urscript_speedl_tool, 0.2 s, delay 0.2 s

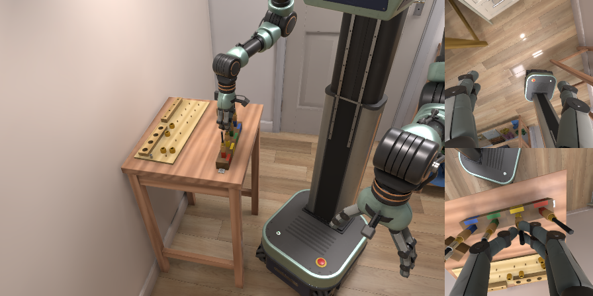R -26 721 977, -4 100 -4, -42 -5 -91, 1, tips 0 -10 145, 12 8 147, -12 9 147. L 256 582 374, 0 100 0, -72 0 69, 126, tips 0 75 145, 12 -74 147, -12 -74 147. Base. Camera 850, -4 65 76, 100 6 0

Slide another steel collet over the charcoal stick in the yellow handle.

speedl(in_tool([0.000, 0.000, 0.000, 0.00, 0.00, 0.00]), a=5) # right
rq_move(255) # right
set_thumb([0.000, 0.000, 0.000]) # right
set_index([0.000, 0.000, 0.000]) # right
set_middle([0.000, 0.000, 0.000]) # right
speedl(in_tool([0.000, 0.000, 0.000, 0.00, 0.00, 0.00]), a=5) # left
rq_move(0) # left
set_thumb([0.000, 0.000, 0.000]) # left
set_index([0.000, 0.000, 0.000]) # left
set_middle([0.000, 0.000, 0.000]) # left
set_base([0.000, 0.000, 0.00])
